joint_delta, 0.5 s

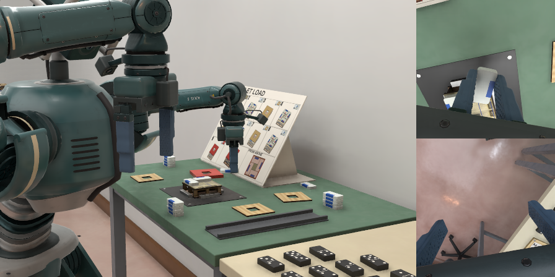R joints 146 51 -115 111 -51 98 -124, 353 -221 272, 0 0 -100, 0 100 0, 110. L joints 96 121 -87 120 -89 98 23, 207 531 79, 1 0 -100, 41 -91 0, 25. Torso joints 302. Base. Camera 775 -974 456, -39 90 -18, 92 39 0

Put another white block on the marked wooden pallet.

R503498502495503505498500 L491644504656512493765491 T496 B500500500
